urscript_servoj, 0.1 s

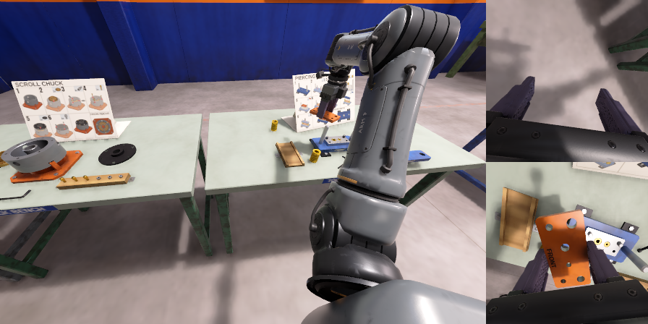R joints 5 142 -82 69 -34 71 -79, 32 -821 1068, 0 0 -100, -60 -80 0, 58. L joints 40 29 -52 91 -72 -40 -77, 503 97 635, 23 -25 -94, -36 -92 16, 94. Torso joints 258. Base. Head -73 43. Camera 184 -79 1396, 21 -70 -68, -96 -29 0
servoj([0.0945, 2.4859, -1.4237, 1.2096, -0.5880, 1.2428, -1.3717]) # right
rq_move(98) # right
servoj([0.6919, 0.5026, -0.9137, 1.5819, -1.2540, -0.7002, -1.3474]) # left
rq_move(0) # left
set_torso([0.258])
set_base([0.000, 0.000, 0.0000])
set_head([-1.2782, 0.7516])

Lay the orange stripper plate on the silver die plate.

servoj([0.0941, 2.4783, -1.4854, 1.1852, -0.5004, 1.2685, -1.4976]) # right
rq_move(125) # right
servoj([0.6919, 0.5010, -0.9144, 1.5811, -1.2532, -0.7013, -1.3473]) # left
set_head([-1.2756, 0.7525])
